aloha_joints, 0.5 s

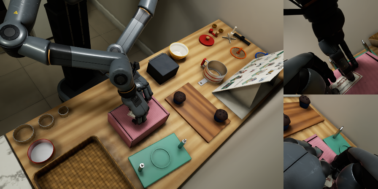R joints 40 63 -48 99 55 -63 46, 622 -275 95, -18 5 -98, 98 -1 -18, 26, tips 17 26 124, 25 69 125, 6 69 124, -14 68 121. L joints 79 1 -104 68 12 -67 121, 606 -227 96, 46 -13 -88, -88 4 -47, 14, tips 19 -33 123, 25 -63 124, 6 -63 125, -14 -63 121. Torso joints 727. Base. Camera 819 -636 819, -26 51 -82, 78 62 13
[1.385, 0.026, -1.811, 1.189, 0.206, -1.172, 2.105, 0.14, 0.019, -0.033, 0.123, 0.025, -0.063, 0.124, 0.006, -0.063, 0.125, -0.014, -0.063, 0.121, 0.697, 1.098, -0.842, 1.730, 0.959, -1.108, 0.796, 0.28, 0.017, 0.026, 0.124, 0.025, 0.069, 0.125, 0.006, 0.069, 0.124, -0.014, 0.068, 0.121, 0.727, 0.000, 0.000, 0.000]

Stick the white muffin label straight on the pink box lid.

[1.386, 0.038, -1.831, 1.179, 0.200, -1.118, 2.100, 0.30, 0.011, -0.018, 0.125, 0.025, -0.063, 0.125, 0.006, -0.063, 0.124, -0.014, -0.063, 0.121, 0.697, 1.087, -0.859, 1.712, 0.956, -1.117, 0.833, 0.29, 0.017, 0.026, 0.124, 0.025, 0.071, 0.125, 0.006, 0.070, 0.126, -0.015, 0.069, 0.121, 0.726, 0.000, 0.000, 0.000]
